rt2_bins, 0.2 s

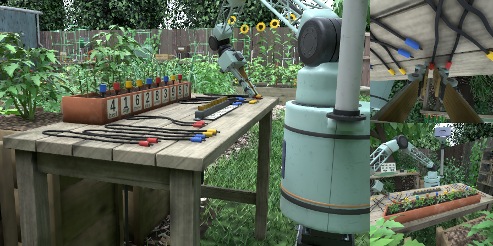R 381 -684 37, -60 29 -74, -43 -90 -1, 11. Camera 20 1204 228, 35 -92 -18, -93 -36 1

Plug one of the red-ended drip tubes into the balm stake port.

0 129 129 149 121 102 120 255
